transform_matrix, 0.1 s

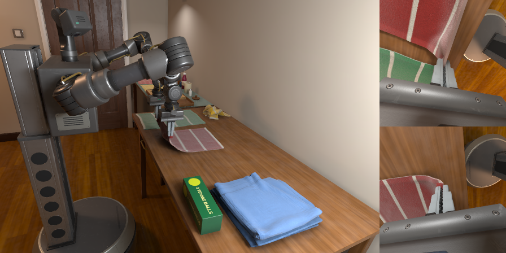R 450 -167 878, -3 0 -100, -100 -3 3, 3. L 447 66 879, -3 -1 -100, -99 -14 3, 3. Base. Camera 151 -1092 1353, 36 84 -41, 93 -37 6
right matrix: 0.028 -0.999 -0.029 0.450 -1.000 -0.028 -0.004 -0.167 0.003 0.029 -1.000 0.878; gripper: 0.003
left matrix: 0.136 -0.990 -0.030 0.447 -0.991 -0.136 -0.005 0.066 0.001 0.030 -1.000 0.879; gripper: 0.003
base: 0.000 0.000 0.000

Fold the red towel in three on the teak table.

right matrix: 0.002 -0.998 -0.066 0.475 -1.000 -0.001 -0.004 -0.167 0.004 0.066 -0.998 0.879; gripper: 0.000
left matrix: 0.110 -0.992 -0.066 0.474 -0.994 -0.110 -0.005 0.065 -0.002 0.066 -0.998 0.879; gripper: 0.001
